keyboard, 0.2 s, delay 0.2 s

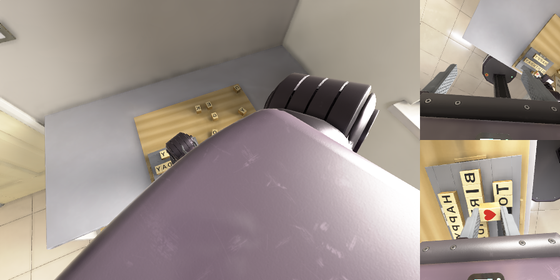R -93 680 235, -4 99 11, 37 11 -92, 33. L -500 217 104, 0 100 0, 64 0 77, 110. Base. Head -50 64. Camera 759, 0 90 44, 100 0 0

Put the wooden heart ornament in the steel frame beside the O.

R> f1 s2 x13
